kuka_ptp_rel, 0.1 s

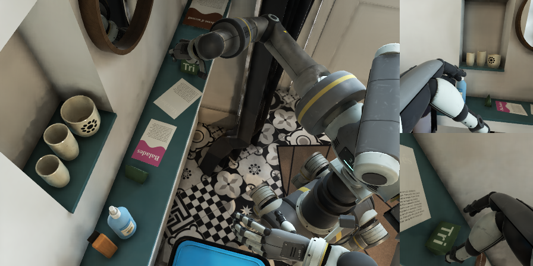R joints -52 77 85 123 49 -112 39, 346 -569 80, -32 -30 -90, 68 -73 0, 72, tips 13 -3 105, 20 80 107, 5 82 105, -8 34 55, -17 33 50. L joints 78 31 -25 122 75 -72 65, 493 7 258, -3 -82 -57, -88 30 -38, 81, tips 13 10 103, 18 -89 104, 3 -89 105, -11 -90 102, -24 -88 86. Torso joints 259. Camera 696 116 954, -25 -42 -87, -86 51 0

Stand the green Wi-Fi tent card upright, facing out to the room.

R: PTP_REL {A1 0.19, A2 -1.73, A3 -1.21, A4 0.53, A5 -0.93, A6 1.49, A7 -0.27}
R: GRIP(70.8)
L: PTP_REL {A1 0.52, A2 -0.07, A3 0.05, A4 0.02, A5 0.07, A6 -0.22, A7 0.24}
SET_torso({t1 -1.7})
